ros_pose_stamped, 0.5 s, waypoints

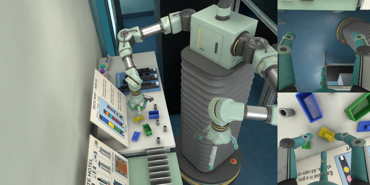R 476 -166 65, -1 0 -100, 100 6 -1, 63, tips 0 -40 147, 34 19 146, -34 20 146. L 456 384 269, 0 0 -100, 0 -100 0, 142, tips 0 82 147, 71 -41 147, -71 -41 147. Base. Camera 962 723 1136, -36 -64 -67, -81 57 -11
right_pose: {position: {x: 0.4758, y: -0.1662, z: 0.0652}, orientation: {x: -0.684, y: -0.729, z: 0.002, w: 0.002}}
right_gripper: {position: 0.0626}
right_thumb: {thumb_x: 0.0000, thumb_y: -0.0395, thumb_z: 0.1467}
right_index: {index_x: 0.0340, index_y: 0.0195, index_z: 0.1461}
right_middle: {middle_x: -0.0339, middle_y: 0.0198, middle_z: 0.1462}
left_pose: {position: {x: 0.4560, y: 0.3836, z: 0.2691}, orientation: {x: 1.000, y: 0.000, z: -0.001, w: 0.001}}
left_gripper: {position: 0.1421}
left_thumb: {thumb_x: 0.0000, thumb_y: 0.0820, thumb_z: 0.1466}
left_index: {index_x: 0.0711, index_y: -0.0410, index_z: 0.1465}
left_middle: {middle_x: -0.0711, middle_y: -0.0411, middle_z: 0.1465}
base: {forward: 0.0000, left: 0.0000, turn_left: 0.000}

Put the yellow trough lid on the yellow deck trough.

right_pose: {position: {x: 0.4806, y: -0.1572, z: 0.0550}, orientation: {x: -0.696, y: -0.718, z: 0.000, w: 0.002}}
right_thumb: {thumb_x: 0.0000, thumb_y: -0.0395, thumb_z: 0.1468}
right_index: {index_x: 0.0343, index_y: 0.0196, index_z: 0.1462}
right_middle: {middle_x: -0.0337, middle_y: 0.0195, middle_z: 0.1462}
left_pose: {position: {x: 0.4554, y: 0.3830, z: 0.2696}, orientation: {x: 1.000, y: 0.000, z: -0.001, w: 0.000}}
base: {forward: 0.0000, left: 0.0003, turn_left: 0.001}
